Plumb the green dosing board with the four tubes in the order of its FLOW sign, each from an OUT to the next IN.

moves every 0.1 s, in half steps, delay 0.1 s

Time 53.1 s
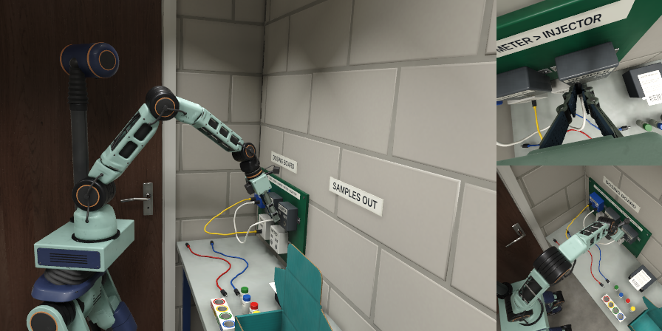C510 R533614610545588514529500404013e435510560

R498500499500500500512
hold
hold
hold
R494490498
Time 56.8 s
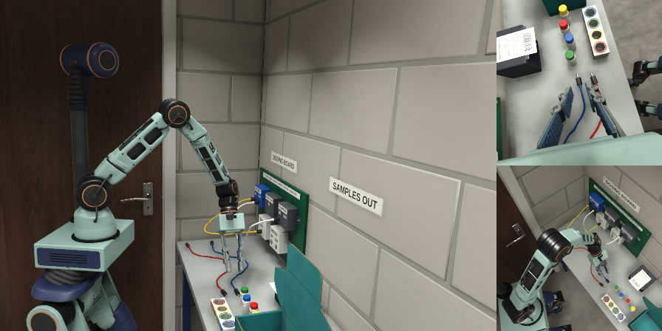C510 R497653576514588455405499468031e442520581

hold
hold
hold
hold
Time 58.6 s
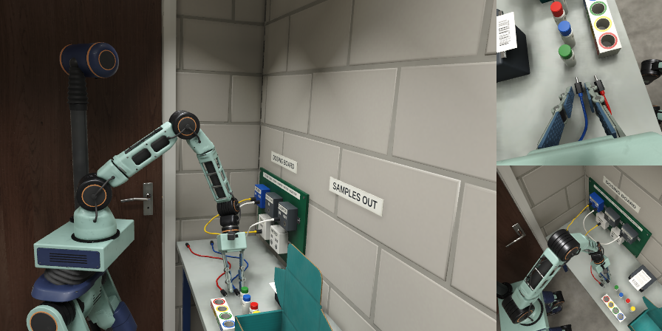C510 R499667570515589456405500468024e449528582

hold
hold
hold
hold
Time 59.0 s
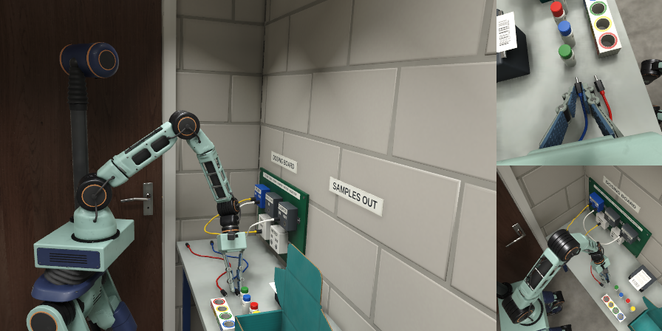C510 R499667570515589456405500468015e449528582

hold
hold
R498474499500496500500
R495444496500494500500
R486416491500490500500
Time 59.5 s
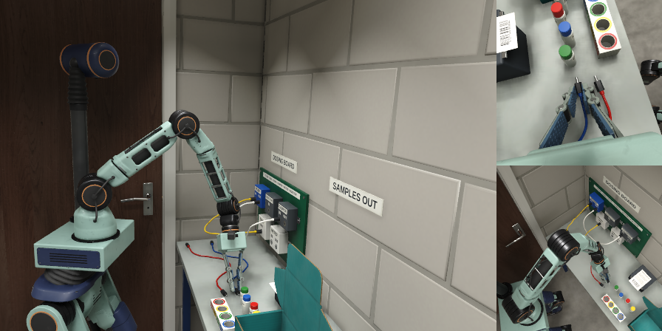C510 R499665570515589456406500467015e448527582

R478402483500486500500
R469400473499482502500e423424450
R461404464499482502500e416428448
R454414454499480502500e404432451
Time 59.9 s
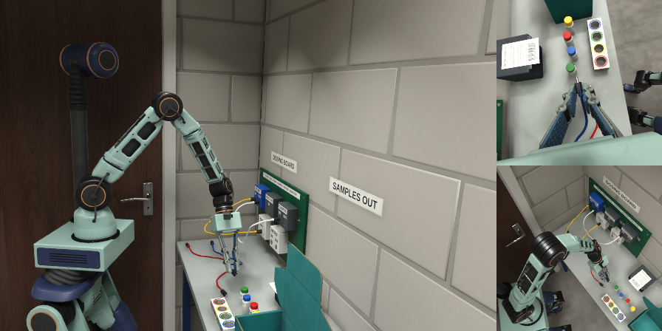C510 R494645567520589459410501457015e434511573

R446424447497478501500
R441430441497476501500
R438432438499476502500
R438436438500476500500
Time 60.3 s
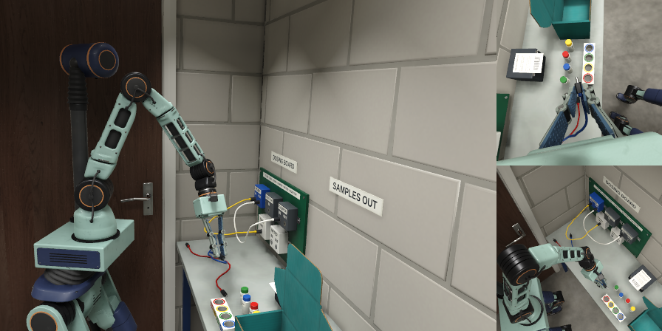C510 R483627555527589462418500442015e410497563

R439436441500474500500
R439432441499472502500
R446430445497470501500
R460432460497466501500
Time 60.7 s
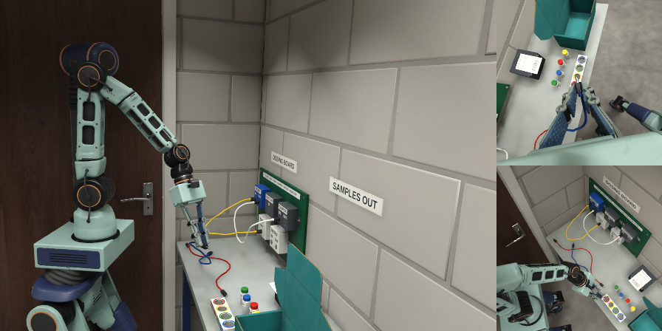C510 R469612542535589469432501427015e378492557

R478440478499464502500
R501452503499462502500
R524464524499462502500
R549476551497462501500
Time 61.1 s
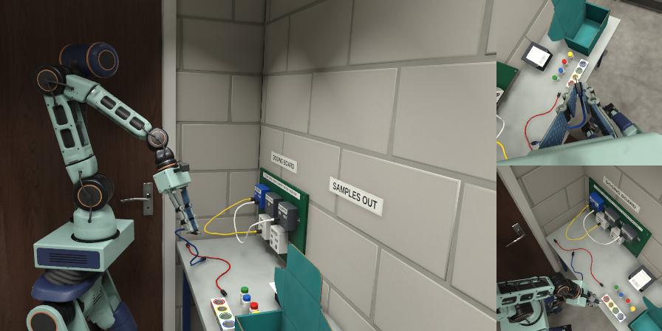C510 R463599537542588479454501411015e356496552

R565490567500464500500
R574500578500468500500
R576506579501472498500
R577510581503474499500
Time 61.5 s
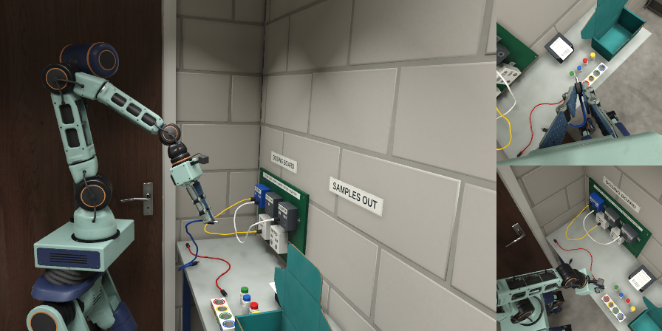C510 R476596550545589490479499402015e366494550

R576512579503476499500
R576514579501478498500
R577514581501478498500
R578514579503478499500
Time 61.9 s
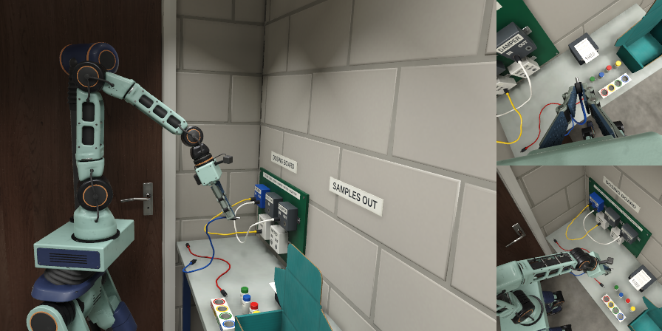C510 R493598568546589498497499400015e385492556

R578516579503478499500
R577522575501478498500
R576530570501478498500
R574542559503478499500
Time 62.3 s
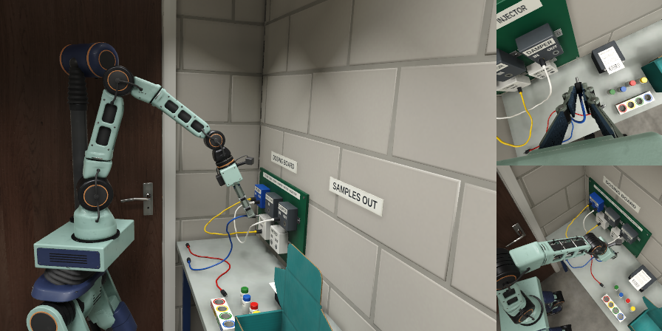C510 R510602585546589506514499401015e403495565

R568550545503480499500
R550544527503486499500
R529532514501490498500
R513516504
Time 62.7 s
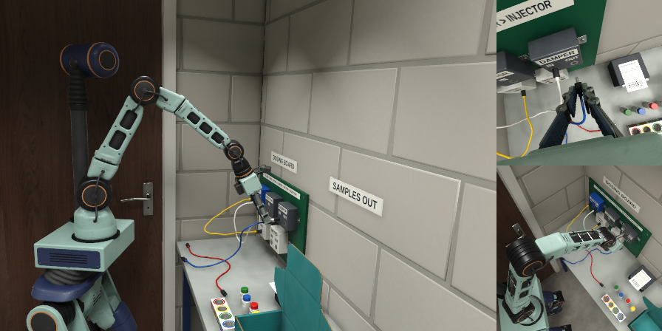C510 R524612595544589513528500404015e420502570

hold
hold
hold
hold
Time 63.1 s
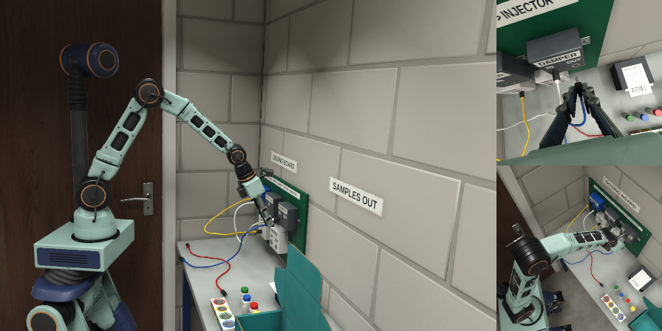C510 R526614596545588514530500405015e423503570

hold
hold
hold
R511498499
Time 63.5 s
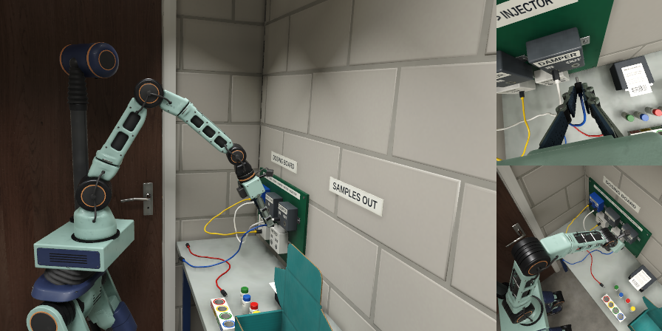C510 R526614596545588514530500405015e423503570

R521498498
R527500502502498501500
R526500504
R523498505
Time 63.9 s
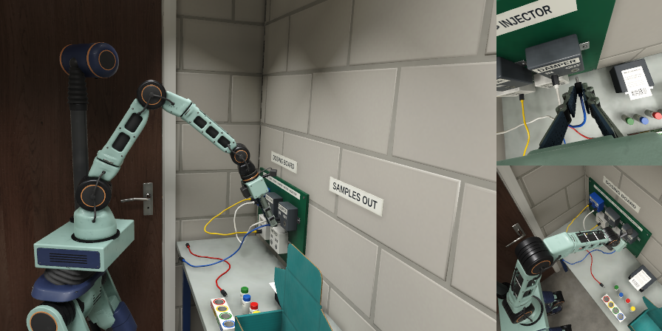C510 R529614596544588515531500405015e425505569

R521498507
R521500507
R521498507501500496500
R525498508502500494500
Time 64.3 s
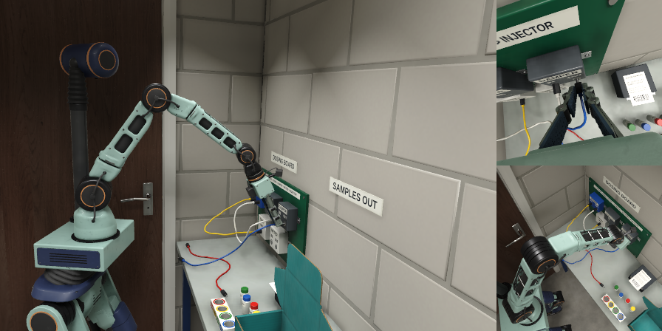C510 R534614597544589515531501405015e429507570

R529496509502500492500
R534496511
R538494512501500490500
R534494511502500488500
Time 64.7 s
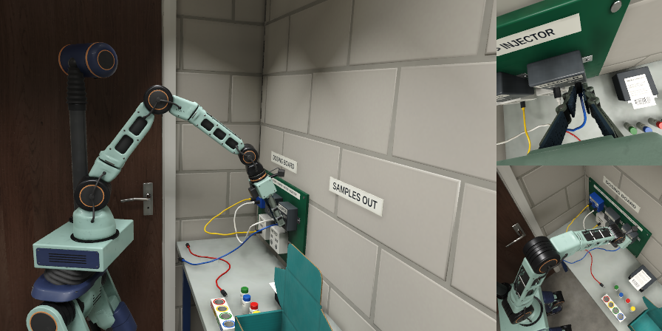C510 R536614598544588515531501405015e431508571

R532494510
R521496507502500492500
R508498502501500496500
R502498501501500498500
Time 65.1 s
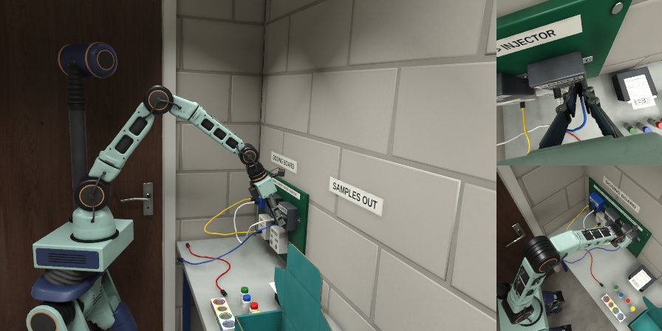C510 R536614598545588515531500405015e431508571

R498498499500500500500
hold
hold
R498500499500500500511
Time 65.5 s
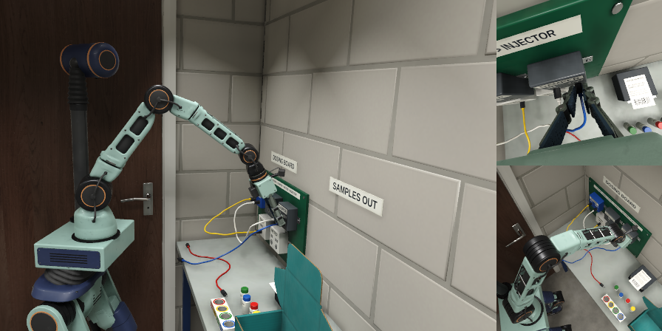C510 R536614598545588515531500405015e430508571

hold
hold
R500500500
R498496499
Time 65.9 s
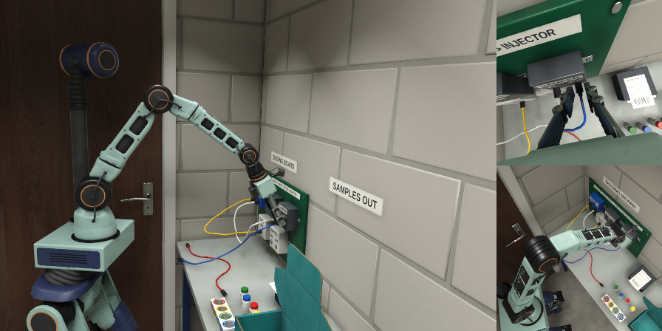C510 R536614598545588515531500405026e430508571

R490480497
R479460493499498502500
R468442490499488502500
R461434490498478499500
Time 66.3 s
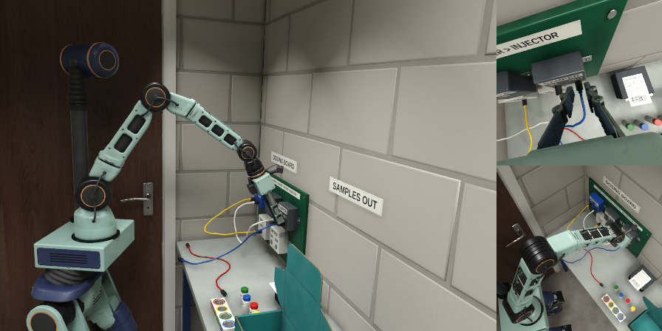C510 R534609597544588515532500405026e427505570

R458448495498470499500
R452468506497464501500
R450484513497464503500
R444490518497464501500
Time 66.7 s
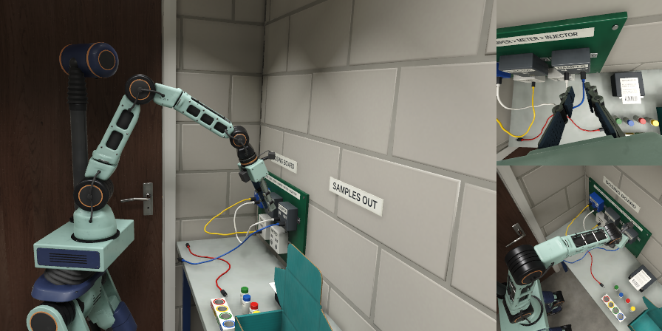C510 R524598596541589523551498414026e417500563

R439494520499462502500
R440496518499464502500
R439500520497462501500
R436500522497462501500
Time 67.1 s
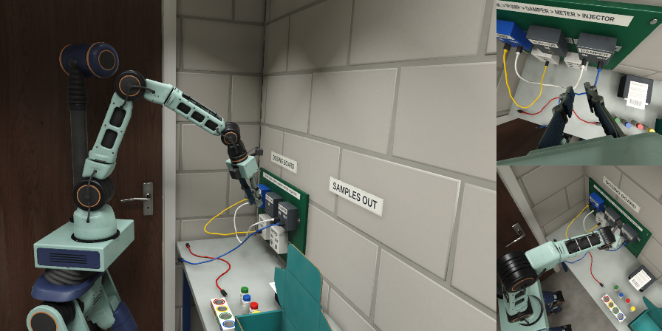C510 R511596600533589531573498431026e410497559

R434500523497464503500
R434500523497464503500
R436500522497462501500
R439502520497464501500
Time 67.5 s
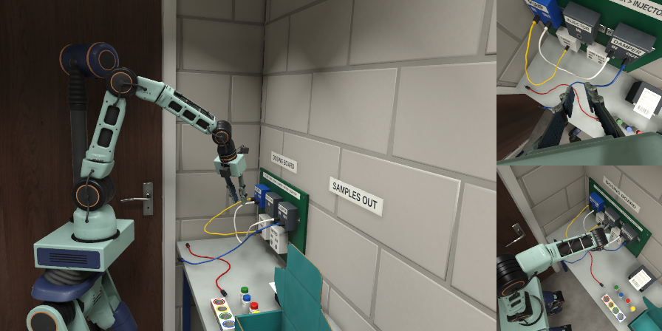C510 R497596606522590537589497454026e404495559

R436500522497464501500
R436500522497462503500
R436500522499462504500
R436502524499464502503
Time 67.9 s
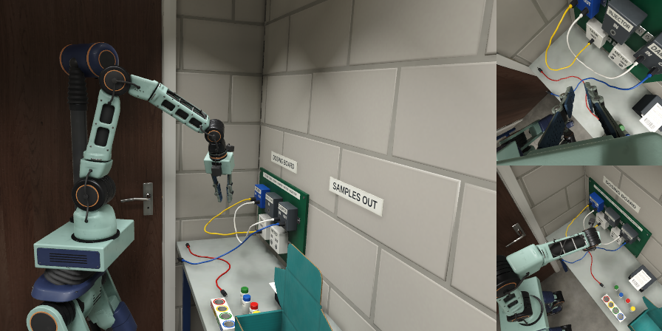C510 R483596610511591540598496481026e399494559

R436502522497464501503
R436504522497462501500
R439510520497464501500
R440514518497464501500
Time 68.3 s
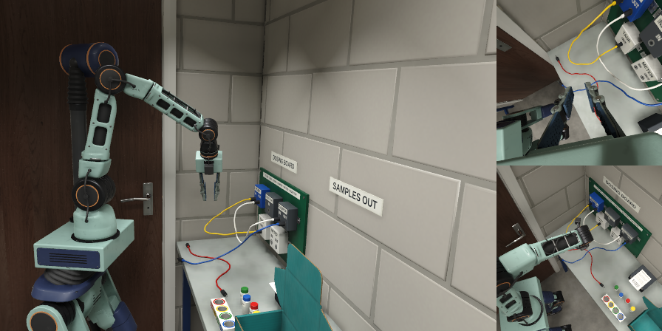C510 R469597615499592540600497509029e395493560

R441520519497462501500
R444526518497462501500
R446540518497464503500
R453554516497464501500
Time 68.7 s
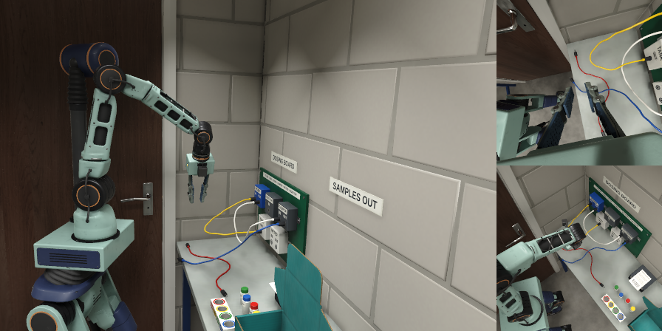C510 R456601620488593536593498537029e395493561

R463576511499466502500
R475592507499472502500
R487600502499478502500
R496602501500482500500
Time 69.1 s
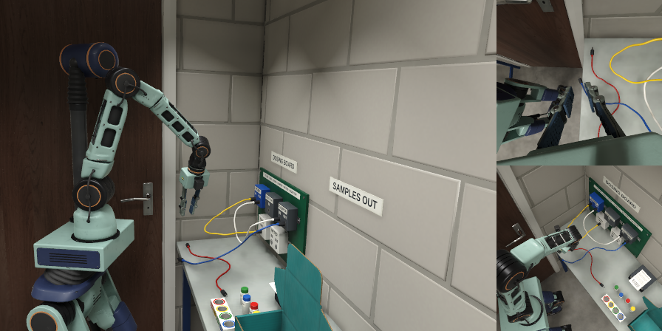C510 R447617622479593530581500559029e407496563

R497602501498484499500e585540523
R497602503498488499500e581544528
R493598508501492498500
R491590510
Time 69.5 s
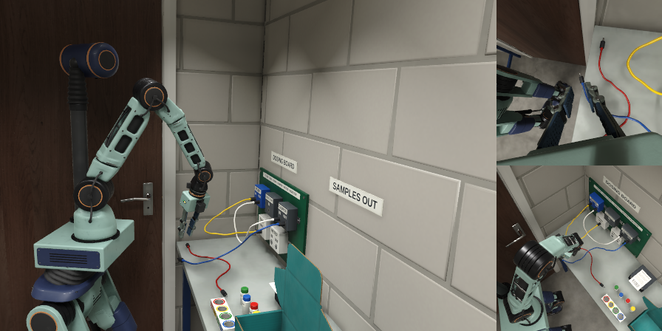C510 R446641623474593526573501568029e427505567

R489568509
R493542508
R497520503
hold
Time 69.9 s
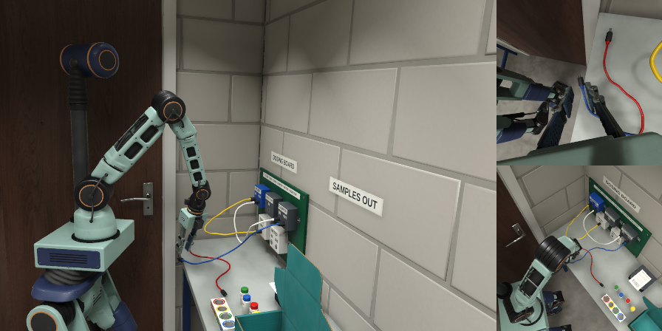C510 R444656625474593526572500569029e438514571

hold
hold
hold
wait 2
R498514508498500499500
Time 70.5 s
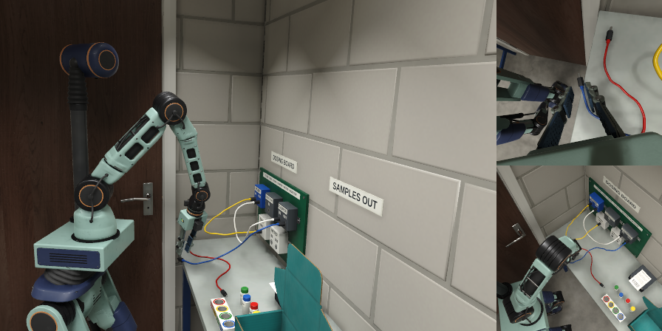C510 R444657625475593526572500569029e439514571

R495528515497502497500
R493538517495502496500
R491540514
R493532510499500497500
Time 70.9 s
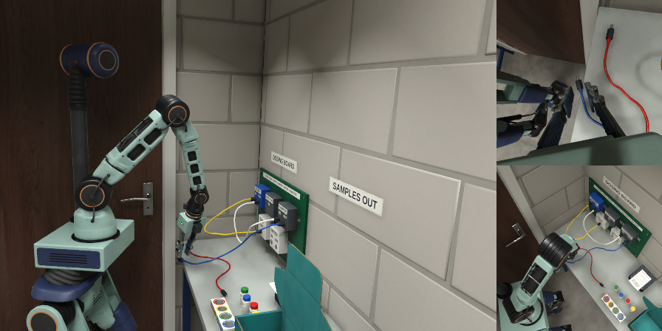C510 R443662627476594524573501569029e441517576

R496520505
hold
hold
R500500500
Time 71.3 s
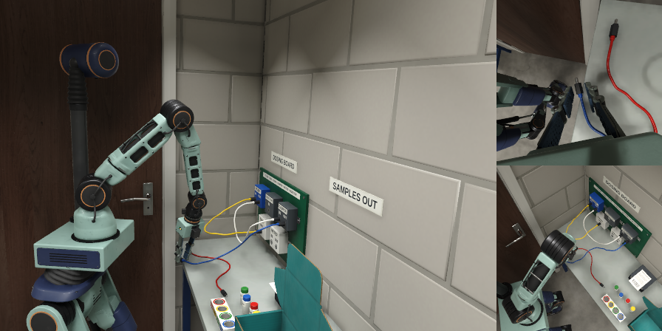C510 R442667629477594524573500569029e443521579

R500500500500500500471
hold
hold
hold
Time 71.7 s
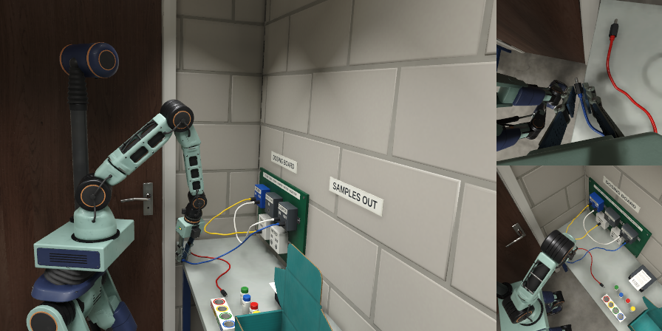C510 R442667629477594524573500569016e443521579

hold
hold
hold
hold
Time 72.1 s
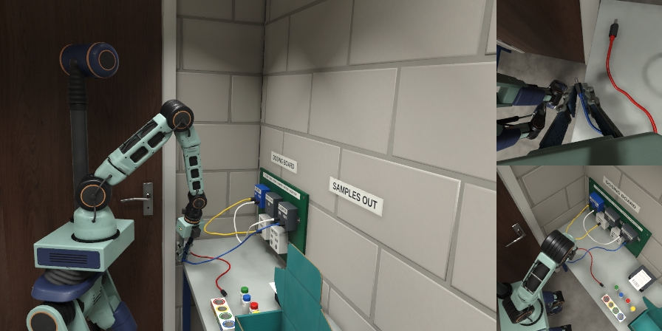C510 R442667629477594524573500569015e443521579

hold
hold
R500474500500506500500
R502446501500512500500
R506420500503518499500
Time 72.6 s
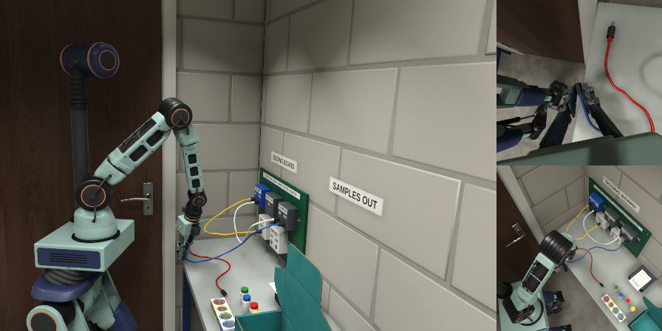C510 R443663629478594525575500566015e442519578

R515404500502522501500e424434469
R525398500502528501500e414438473
R537402501502530501500
R556410501502534501500
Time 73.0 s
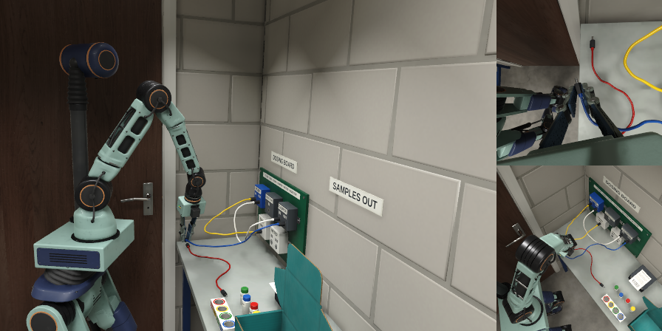C510 R447642629484594530586498551015e426506572

R571420502504536499500
R584434501504538499500
R588448501503538499500
R585456502503538499500
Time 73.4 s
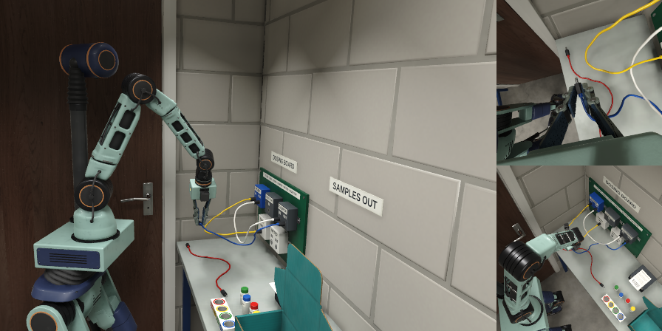C510 R463626629493593535597497526015e415500567

R578462500504536499500
R570466497505538497500
R566468498503538497500
R558468497503538499500
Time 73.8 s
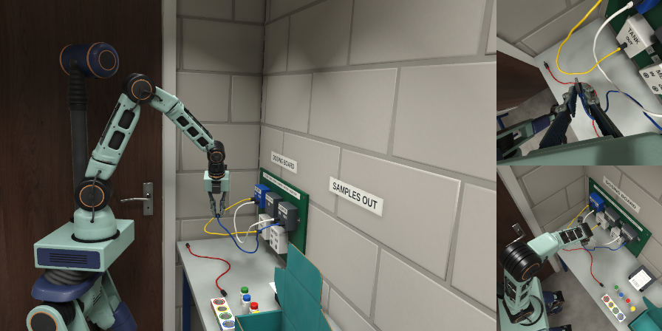C510 R479617629504592538600497497015e415499567

R554470496503538499500
R549472497503538497500
R544474495503538497500
R539476496503538499500
